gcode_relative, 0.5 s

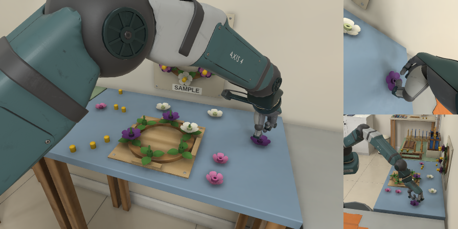R 496 -572 26, -5 -4 -100, 67 -75 0, 9, tips 17 30 106, 18 64 108, 6 44 74. Base. Camera -1 -280 407, 85 -4 -52, -4 -100 2

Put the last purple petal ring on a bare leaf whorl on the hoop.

G91 G1 X-0.6 Y-0.6 Z-8.5 A0.0 B0.0 C0.0 S8.6
